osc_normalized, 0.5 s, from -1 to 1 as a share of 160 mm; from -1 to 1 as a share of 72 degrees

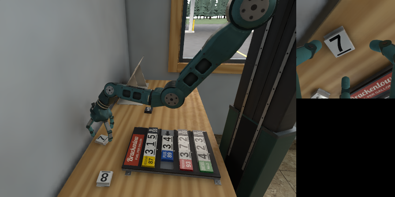R 520 -268 55, 0 1 -100, -99 16 0, 97, tips 0 -57 153, 49 28 153, -49 28 152. Base. Camera 489 392 573, -25 -85 -47, -96 29 -1

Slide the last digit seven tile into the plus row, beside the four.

[0.063, -0.025, -0.040, -0.003, 0.002, -0.010, -0.32, 0.000, 0.000, 0.000, 0.000, 0.000, 0.000, 0.000, 0.000, 0.000, 0.000, 0.000, 0.000]
